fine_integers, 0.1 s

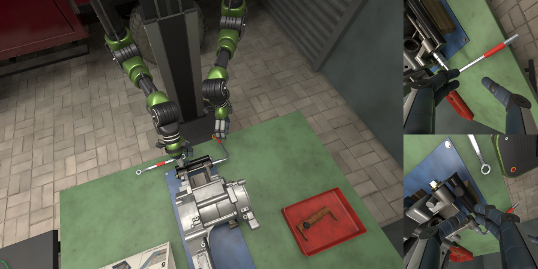R 494 -125 919, 14 24 -96, -90 44 -3, 14, tips 0 -16 145, 12 15 147, -12 15 147. L 437 62 895, 60 -12 -79, -58 61 -53, 39, tips 0 29 145, 12 -28 147, -12 -28 147. Base. Camera 779 -124 1682, -43 10 -90, 33 94 -5
49410,-12507,91868,-15360,24383,1852,1391,0,-1618,14497,1152,1493,14676,-1152,1473,14677,43701,6181,89518,-10754,23304,-5179,3929,0,2866,14531,1151,-2794,14663,-1152,-2753,14662,0,0,0

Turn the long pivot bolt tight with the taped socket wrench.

49414,-12510,91865,-15361,24382,1850,1407,0,-1646,14506,1151,1524,14632,-1152,1461,14608,43530,6049,88769,-15390,20997,-5740,3966,0,2843,14552,1152,-2823,14671,-1151,-2788,14670,7,-10,-1
